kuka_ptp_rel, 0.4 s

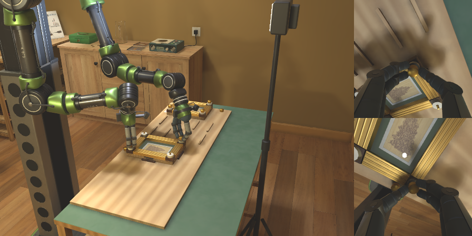R joints -13 -8 106 36 -108 80, 374 -99 890, 3 -6 -100, 52 -85 6, 13, tips 0 -16 145, 12 14 146, -12 14 146. L joints -22 14 80 13 -61 157, 563 8 889, -5 5 -100, 74 -67 -7, 17, tips 0 19 145, 12 -15 146, -12 -15 146. Torso joints 741. Camera 888 -1212 1572, -25 87 -43, 96 27 -1

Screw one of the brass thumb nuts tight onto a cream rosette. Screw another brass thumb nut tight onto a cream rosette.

R: PTP_REL {A1 -2.73, A2 -6.41, A3 5.59, A4 -9.93, A5 28.06, A6 41.85}
R: GRIP(0.0)
R: SET_thumb({thumb_x 0.0, thumb_y 1.7, thumb_z -0.3})
R: SET_index({index_x 0.0, index_y -1.2, index_z -0.1})
R: SET_middle({middle_x 0.0, middle_y -1.9, middle_z -0.4})
L: PTP_REL {A1 2.70, A2 6.90, A3 -10.12, A4 14.80, A5 -23.92, A6 -48.34}
L: GRIP(0.0)
L: SET_thumb({thumb_x 0.0, thumb_y -1.7, thumb_z 0.5})
L: SET_index({index_x 0.0, index_y 1.6, index_z -0.5})
L: SET_middle({middle_x 0.0, middle_y 2.2, middle_z -0.1})
